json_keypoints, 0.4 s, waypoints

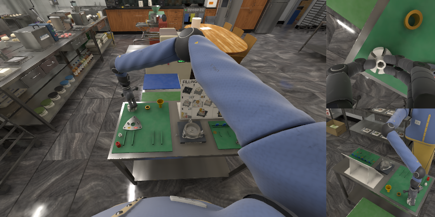R 807 232 43, 0 -1 -100, -85 -53 1, 16, tips 0 -22 158, 15 15 159, -15 18 160. Base. Camera 139 -3 721, 68 -2 -73, -3 -100 0
{"arm": {"points": [807.2, 232.8, 163.3, 822.3, 241.5, 43.2, 791.5, 222.2, 43.5], "thumb": [0.0, -22.2, 158.1], "index": [15.2, 15.3, 159.4], "middle": [-15.2, 18.1, 159.7]}, "base": [0.0, 0.0, 0.000]}

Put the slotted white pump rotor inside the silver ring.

{"arm": {"points": [806.9, 232.7, 178.7, 815.8, 237.4, 58.7, 797.7, 226.1, 58.8], "thumb": [0.0, -18.7, 156.6], "index": [15.2, 12.9, 158.5], "middle": [-15.2, 13.8, 158.5]}, "base": [0.1, 0.2, 0.000]}
